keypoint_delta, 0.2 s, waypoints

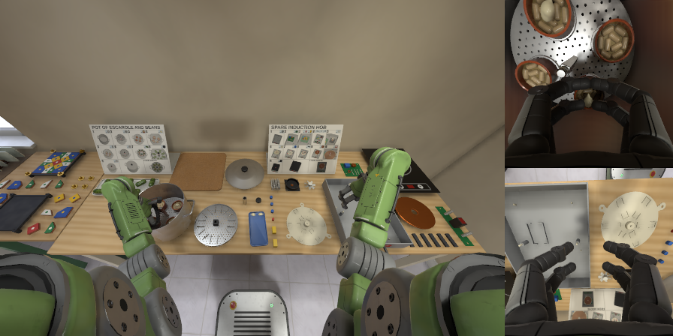R 412 623 344, 0 100 0, -100 0 0, 43, tips 18 -30 146, 18 30 146, -18 30 146, -18 -30 146. L -454 753 327, 7 100 -1, 35 -4 -93, 0, tips 19 8 130, 18 -5 130, -18 -13 131, -18 12 131. Base. Head 0 49. Camera 826, 0 76 65, 100 0 0

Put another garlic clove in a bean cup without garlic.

R500500500504500500495500500t500499501i500500501m500500501r500500501 L500509498501499496498500504t500498499i500502499m500504497r500496498 B500499500 E499500
